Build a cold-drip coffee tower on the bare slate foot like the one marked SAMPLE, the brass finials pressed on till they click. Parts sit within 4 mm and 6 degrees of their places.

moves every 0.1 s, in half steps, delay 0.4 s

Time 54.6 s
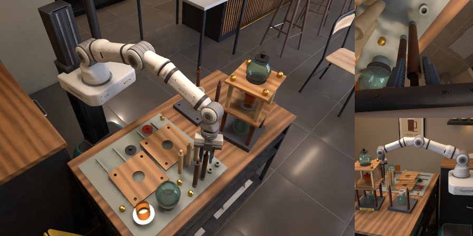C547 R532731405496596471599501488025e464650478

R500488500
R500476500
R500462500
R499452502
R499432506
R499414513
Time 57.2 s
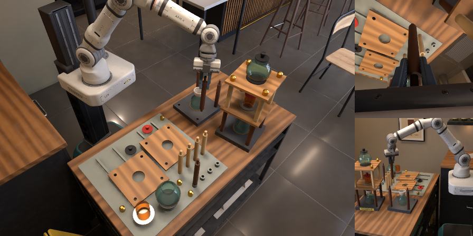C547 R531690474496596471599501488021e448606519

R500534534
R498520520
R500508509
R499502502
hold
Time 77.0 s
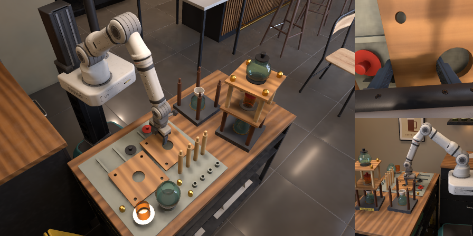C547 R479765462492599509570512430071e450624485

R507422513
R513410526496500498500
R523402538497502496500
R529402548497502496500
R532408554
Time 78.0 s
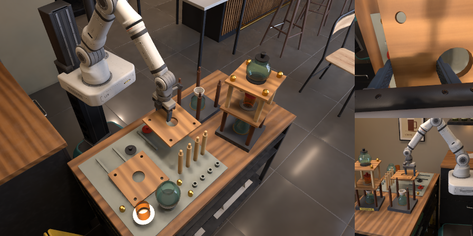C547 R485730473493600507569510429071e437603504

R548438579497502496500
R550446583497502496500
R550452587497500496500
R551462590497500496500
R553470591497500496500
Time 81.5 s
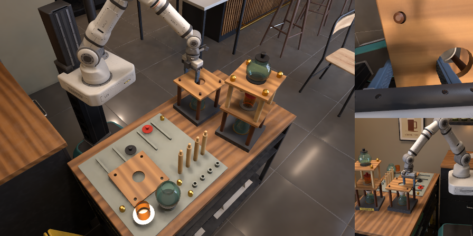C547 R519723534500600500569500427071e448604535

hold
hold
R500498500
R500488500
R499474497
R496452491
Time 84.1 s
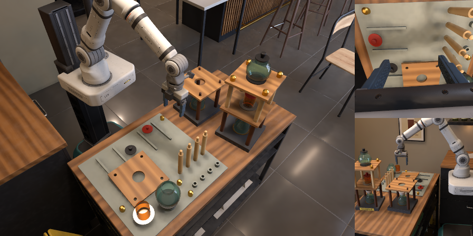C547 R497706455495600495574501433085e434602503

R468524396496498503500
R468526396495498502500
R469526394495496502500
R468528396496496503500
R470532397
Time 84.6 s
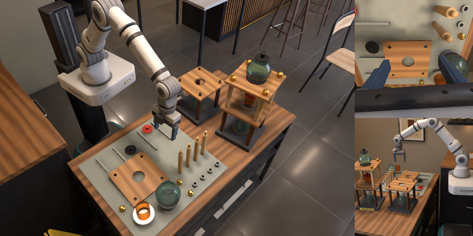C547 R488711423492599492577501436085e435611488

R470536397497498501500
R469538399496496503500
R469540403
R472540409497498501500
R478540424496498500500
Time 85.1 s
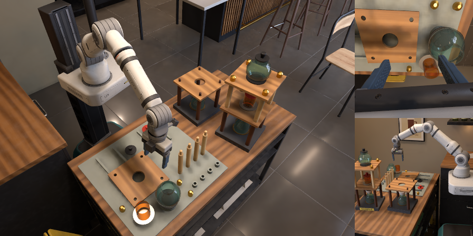C547 R480719394491599490578501438085e436625471

R483536440
R488526464
R494520481
R498510495
hold
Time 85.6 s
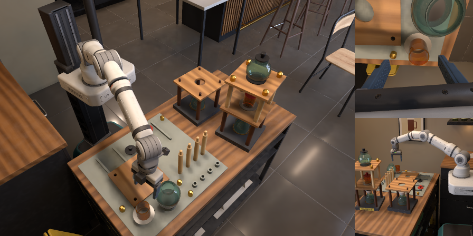C547 R473730369490599488580501440085e435648455

hold
hold
hold
R501506498499500502490
R499518497
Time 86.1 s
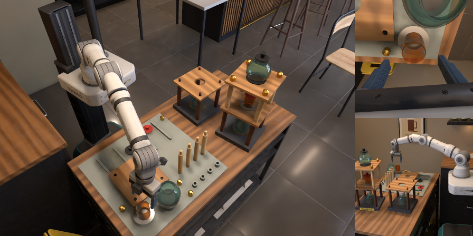C547 R472734363490599487580500440085e435656451

R496534495
R494546494
R493554492500498500500
R493558492
R493554492
R495546493
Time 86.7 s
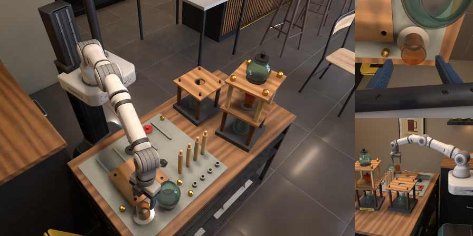C547 R472737363489598486580500440075e435658451

R497532496
R496518498
R498508499
hold
hold
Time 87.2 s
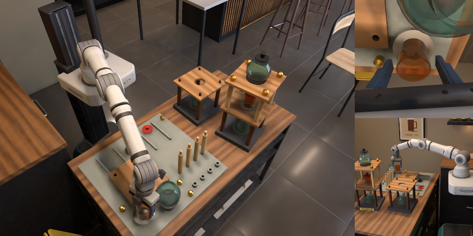C547 R470751361489598486580501441075e435668448

hold
hold
hold
R499498502500500500460
R499498502500500500460
R500500500500500500460
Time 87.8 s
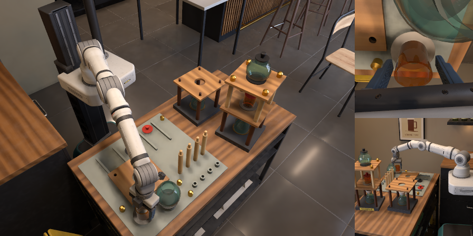C547 R470755360489598486580501441075e435670448

R500500500500500500460
R500500500500500500460
R500498500500500500490
R500492500500500500490
R500482500500500500490
R499470502
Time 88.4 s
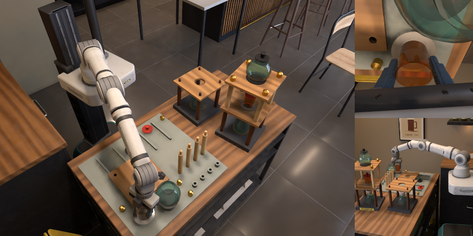C547 R470755361489598486580501441056e435670448

R498458504
R493452521502502508500
R483450552506502519500
R485454581508504527500
R493460599507508529500
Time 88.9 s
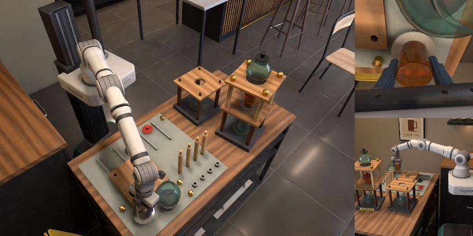C547 R470753360489598486580501441055e435668448

R504466605505510528500
R515466606504510525500
R524464605503510520500
R530464603502512517500
R535464602501514514500
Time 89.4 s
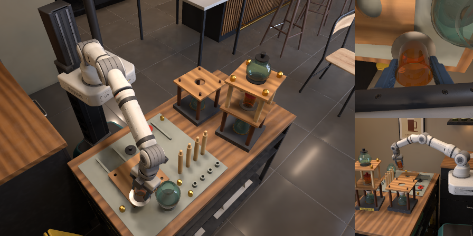C547 R467740376472596491577517438055e438650456

R539464599500514512500
R543462597498512508500
R545462596496514507500
R545462596496514507500
R546464594497514505500
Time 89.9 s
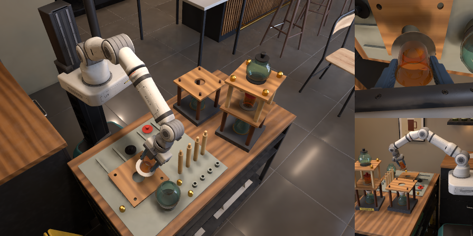C547 R472732401456589495567530432055e446636469

R546464594495514504500
R549462593495514502500
R550464591495514502500
R550462591496514500500
R550464591495516497500
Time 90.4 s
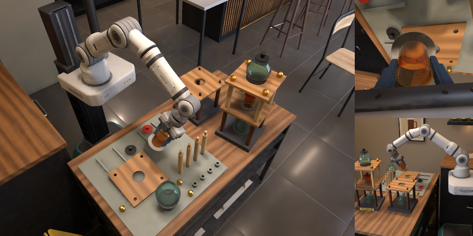C547 R484721429448586499555532423055e451627483

R550464591493514496500
R550466591493514496500
R552466592494514494500
R550466591493514492500
R550466591494514490500
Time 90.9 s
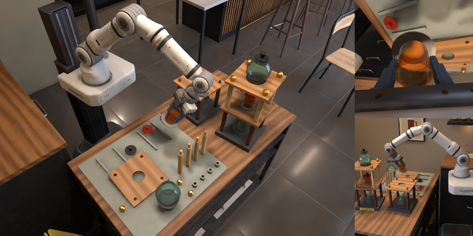C547 R497711454448586501544527414055e455620497

R549468593493512487500
R549470593493512487500
R548470595494512483500
R548474595493510480500
R546474594494510478500
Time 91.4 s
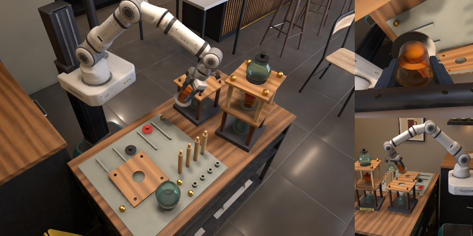C547 R510702480454589501533518408055e457615510

R545476593494510478500
R539478583494506478500
R533482568496502482500
R526486548499502490500
R519490528500502496500
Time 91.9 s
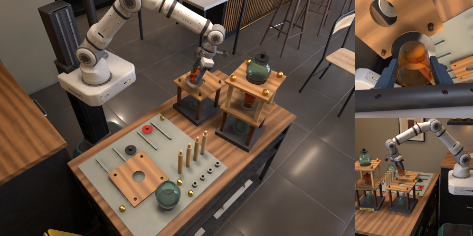C547 R523695506469595499526507404055e454610523

R512494516499500497500
hold
hold
hold
hold
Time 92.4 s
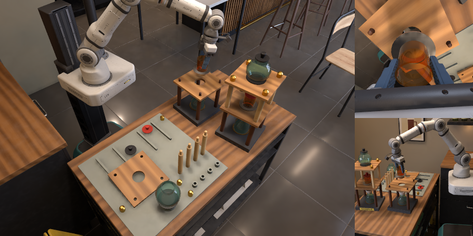C547 R531691522482598496523501403055e453607531

hold
R498508499
R496520498
R493538496
R490548497
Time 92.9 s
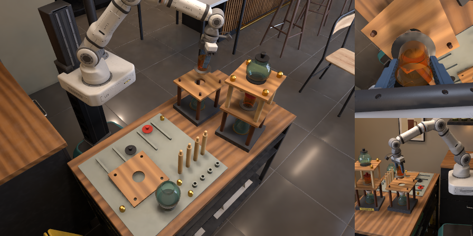C547 R532691523482598496523500403055e453607531

R494546499
R496536500
R497526501
R498518499
R500514500
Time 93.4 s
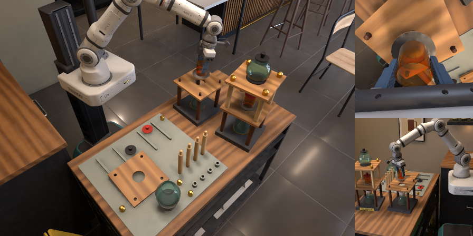C547 R530700522482598496523500403055e454608531

R500514500
R500518500
R500522500
R500522500
R499516502
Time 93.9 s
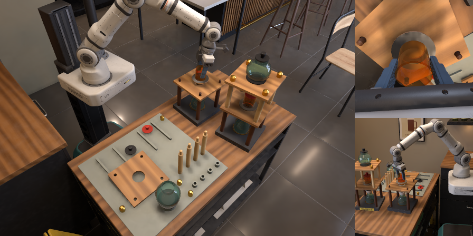C547 R530707522482598496523500403055e456610531

R499508502
R500502500
hold
hold
R500502500500500500519
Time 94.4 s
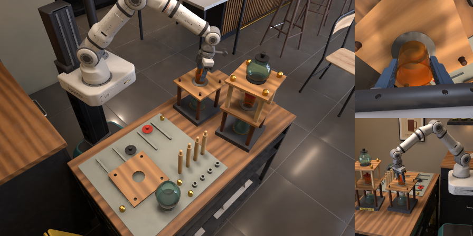C547 R530712522482598496523500403055e457612531

hold
hold
hold
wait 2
R500496500
R502488501
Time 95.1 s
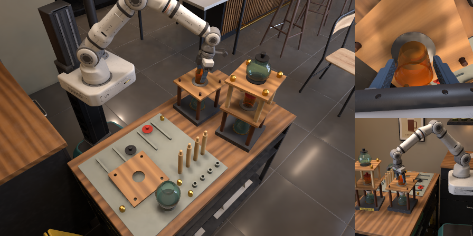C547 R530712522482598496523500403071e458612531

R504474502
R506448501
R505426498499500502500
R491408491
R475408479501500503500
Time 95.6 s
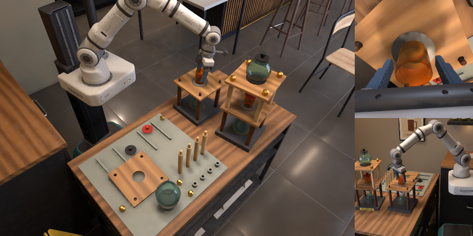C547 R530711522482598496523500403074e457612531

R446440461500500504500
R422486446
R415524444500500504500
R416546445500500504500
R422560448497500505500
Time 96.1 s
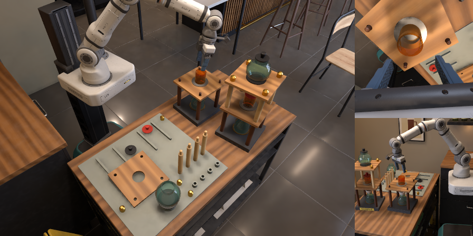C547 R528690519481598496523500403074e451606530

R424566451497500505500
R425570454500500504500
R428572453500500504500
R429574454498500504500
R431576455498500504500
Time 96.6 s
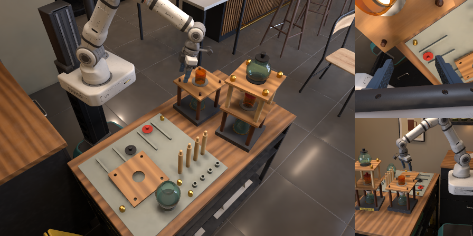C547 R506700504477597495523500403074e439599525

R432578458498500504500
R435578457498500504500
R435576460498500504500
R439574462500500504500
R449564468
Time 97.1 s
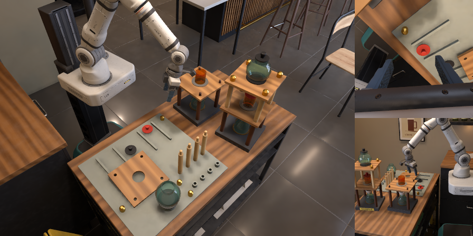C547 R488718493474596495523501403074e438599519

R460552473
R470534484
R482520490
R493510496
hold
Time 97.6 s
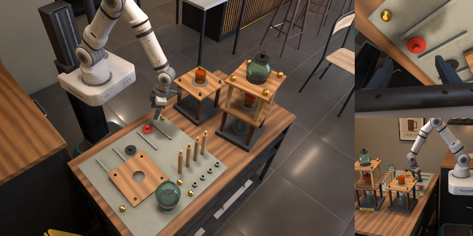C547 R471739481471596494523501403074e442604509

hold
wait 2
R498506499499500502466
R494516499
R490532497
R486546497
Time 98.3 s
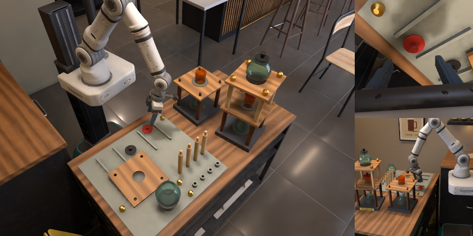C547 R467743479471596494523501403074e444607506

R484554496
R484556496
R484552496
R486544497
R491530500
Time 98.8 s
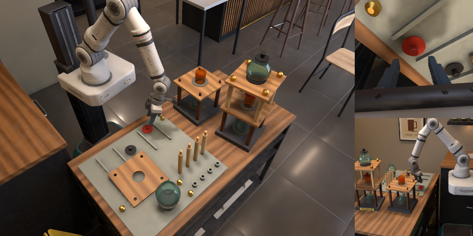C547 R466750479470595494523501403045e447610503

R495518502
R496508500
R498502499
hold
hold
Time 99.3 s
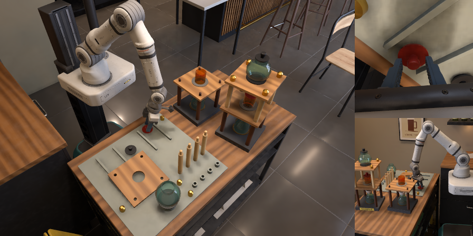C547 R462763478470595494523501403040e453618497

R500500500498500499460
hold
hold
hold
hold
hold
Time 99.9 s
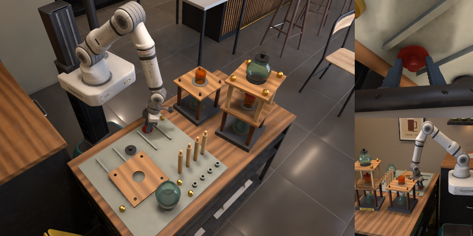C547 R461764478471595493523500403040e454619497

hold
hold
R500492500
R500482500
R499472502
R499460502
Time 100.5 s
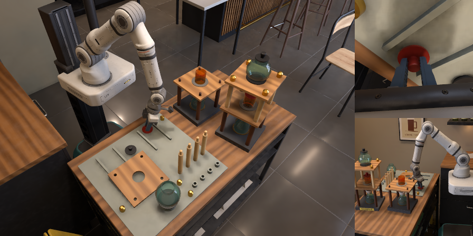C547 R461764478471595493523500403020e454619497

R509444505
R525428514
R538416523
R548412529
R554412534
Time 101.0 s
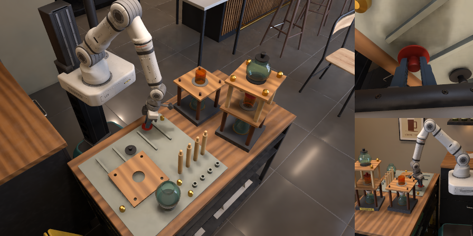C547 R462757478471595493523500403020e450615499

R558414536
R559418537
R564422537
R567424539
R568426542
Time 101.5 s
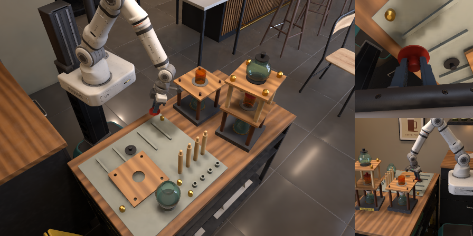C547 R473734485471595493523500403020e441603511

R568428542
R570430543
R574434543
R577438547
R579442548
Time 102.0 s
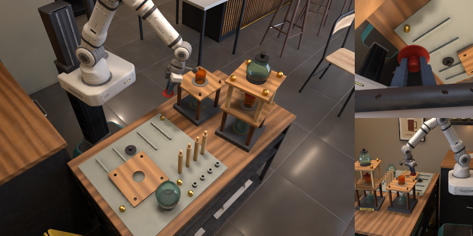C547 R491713496471595493523500403020e438599521

R579446548
R580450549
R580454549
R572462544
R559472537
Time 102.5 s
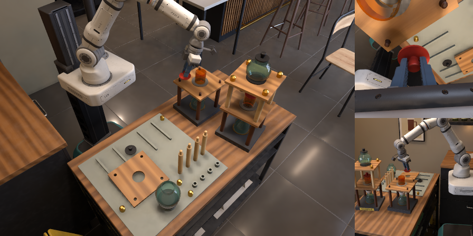C547 R512695509471595493523500403020e444601527

R545480527
R529488518
R516492509
hold
hold
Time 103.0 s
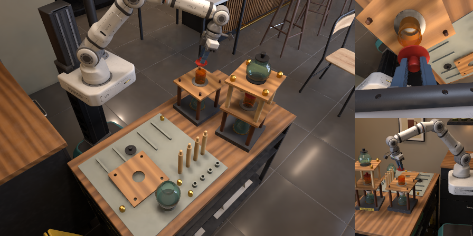C547 R531685521471595493523500403020e456610531

hold
R496508500
R492518498
R488534498
R486544497
R488546498502500501500
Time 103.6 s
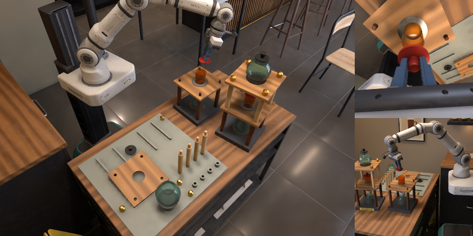C547 R534684523471595493523500403020e459613532

R492542498
R496532498
R500520500
R500514500
R500514500
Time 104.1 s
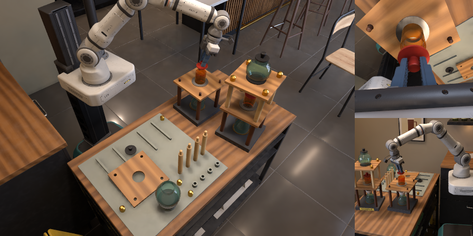C547 R531693522470595493523500403020e458612532

R500514500
R499512502
hold
R500502500
hold
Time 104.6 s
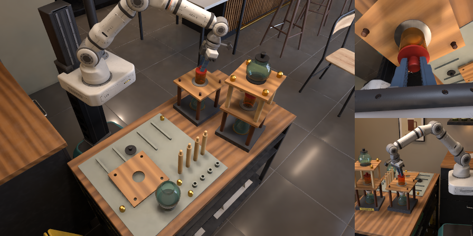C547 R530699522470595494523501403020e459613531

hold
R500502500500500500520
hold
hold
hold
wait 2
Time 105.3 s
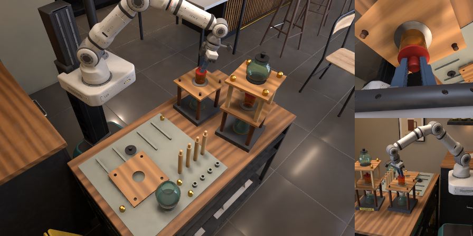C547 R530701522470595493523500403020e460614531

R500498500
R502490501
R504476500
R510458494501500498500
R514448478
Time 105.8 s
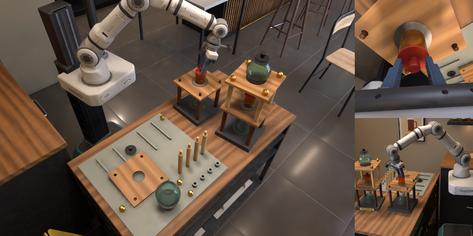C547 R530701522470595493523500403040e460614531

R509454446500502496500
R504470413501504494500
R501484395503506490500
R500494393501506489500
R501504395501506489500
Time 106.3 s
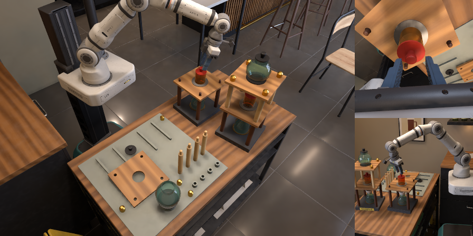C547 R532694521471595494523501403040e459613530

R500512397501506489500
R500522397501508489500
R500528397500508488500
R500536400500506488500
R498542403500506488500
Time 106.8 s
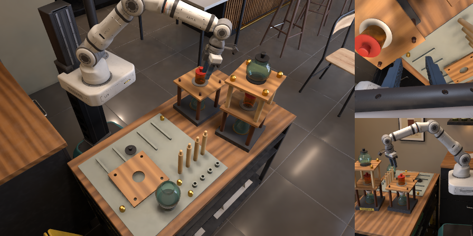C547 R534689497478597496519501402040e457613518

R499548406500506488500
R499552410501506489500
R501558416501506489500
R500560425500506491500
R500556443499504493500
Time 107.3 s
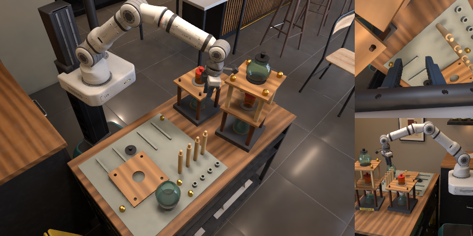C547 R534698466489599499511501401040e458619505

R500546459498502495500
R499534477
R500522488499502497500
R499510497
R500502500
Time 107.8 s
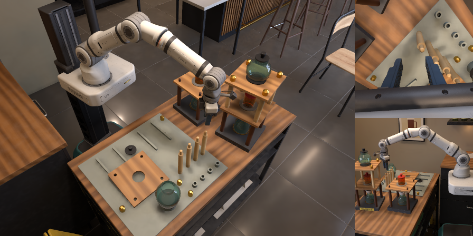C547 R534713445498600501506501400040e460628492

hold
hold
R499508502500500500497
R499518502
R500534500
R502546501
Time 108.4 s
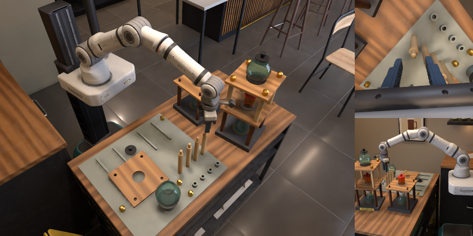C547 R534719442500600501505501400040e460631490

R500556500
R499558502
R500554500
R500546500
R500532500
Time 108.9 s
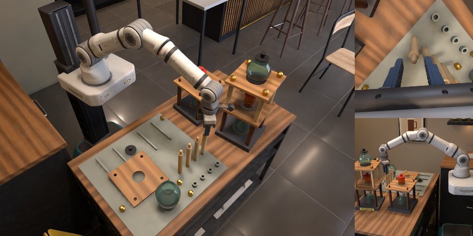C547 R534725442499600501505501400037e462633489

R500518500
R499508502
hold
hold
hold
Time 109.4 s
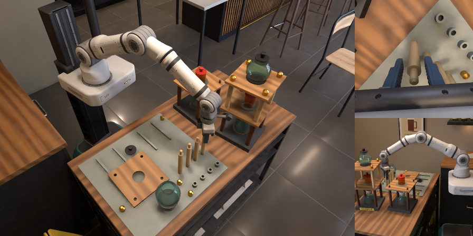C547 R534739442499600501505501400037e464639487

R500500500500498500463
hold
hold
hold
hold
hold
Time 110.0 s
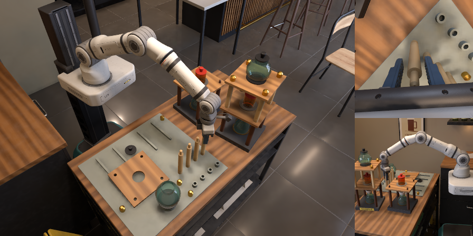C547 R534740442500600501506501400037e464639487

R500496500
R500488500
R498476499
R498464499
R499450502
